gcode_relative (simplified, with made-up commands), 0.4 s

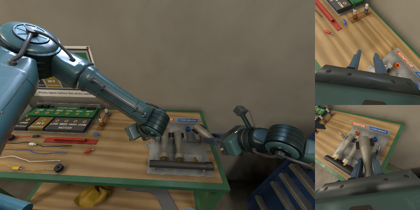R 467 -108 116, 50 54 -68, 73 -68 0, 26. L 458 185 106, 47 51 -72, 75 -66 1, 37. Base. Head 12 36. Camera 115 19 495, 79 18 -58, 22 -98 0

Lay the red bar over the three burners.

T1 G91 G1 X25.1 Y40.3 Z-26.9 A0.1 B-0.2 C-26.6 S0.0
T2 G91 G1 X-14.0 Y119.0 Z-0.6 A4.7 B-3.1 C26.8 S36.8
